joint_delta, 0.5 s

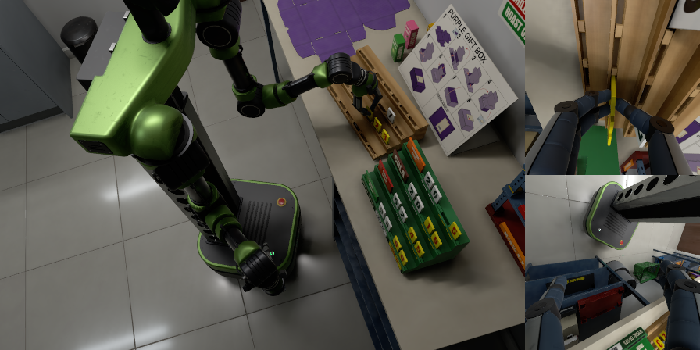R joints 42 -12 135 4 -110 -162, 279 -346 925, -17 46 -87, -52 71 48, 126, tips 0 -75 146, 12 74 147, -12 74 147. L joints 6 -2 124 -8 -77 -149, 521 256 945, 21 -19 -96, 83 56 8, 1, tips 0 10 144, 12 -9 146, -12 -7 146. Torso joints 634. Base. Camera 497 -622 2210, -22 41 -89, 97 19 -15

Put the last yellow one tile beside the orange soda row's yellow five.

R500500500500501500500m500500500 L470590574490335498499t500488495i500510496m500511495 B500500500
